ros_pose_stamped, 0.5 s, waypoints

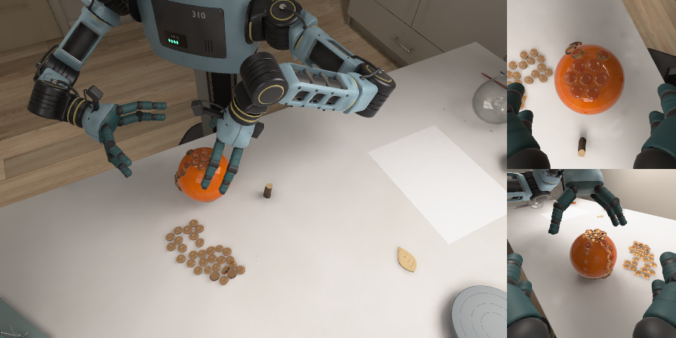R 465 59 126, -4 97 -25, 100 5 0, 112, tips 19 -83 120, 19 83 121, -19 83 121, -19 -83 121. L 452 207 112, 12 -40 -91, -96 -29 0, 112, tips 19 81 122, 19 -81 121, -19 -81 122, -19 80 122. Camera 911 440 719, -59 -20 -79, -32 95 0
right_pose: {position: {x: 0.4649, y: 0.0587, z: 0.1256}, orientation: {x: -0.546, y: -0.572, z: -0.423, w: 0.442}}
right_gripper: {position: 0.1117}
right_thumb: {thumb_x: 0.0186, thumb_y: -0.0832, thumb_z: 0.1205}
right_index: {index_x: 0.0186, index_y: 0.0826, index_z: 0.1205}
right_middle: {middle_x: -0.0186, middle_y: 0.0826, middle_z: 0.1206}
right_ring: {ring_x: -0.0186, ring_y: -0.0826, ring_z: 0.1205}
left_pose: {position: {x: 0.4518, y: 0.2069, z: 0.1119}, orientation: {x: 0.786, y: -0.580, z: 0.173, w: 0.128}}
left_gripper: {position: 0.1117}
left_thumb: {thumb_x: 0.0188, thumb_y: 0.0807, thumb_z: 0.1216}
left_index: {index_x: 0.0186, index_y: -0.0815, index_z: 0.1212}
left_middle: {middle_x: -0.0186, middle_y: -0.0808, middle_z: 0.1217}
left_ring: {ring_x: -0.0186, ring_y: 0.0804, ring_z: 0.1215}

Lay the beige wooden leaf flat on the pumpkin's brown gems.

right_pose: {position: {x: 0.4649, y: 0.0589, z: 0.1256}, orientation: {x: -0.546, y: -0.573, z: -0.423, w: 0.442}}
right_thumb: {thumb_x: 0.0186, thumb_y: -0.0829, thumb_z: 0.1198}
right_index: {index_x: 0.0186, index_y: 0.0829, index_z: 0.1201}
right_middle: {middle_x: -0.0186, middle_y: 0.0829, middle_z: 0.1201}
right_ring: {ring_x: -0.0186, ring_y: -0.0828, ring_z: 0.1201}
left_pose: {position: {x: 0.4485, y: 0.2159, z: 0.1312}, orientation: {x: 0.786, y: -0.580, z: 0.172, w: 0.128}}
left_index: {index_x: 0.0186, index_y: -0.0822, index_z: 0.1207}
left_middle: {middle_x: -0.0186, middle_y: -0.0815, middle_z: 0.1217}
left_ring: {ring_x: -0.0186, ring_y: 0.0807, ring_z: 0.1210}
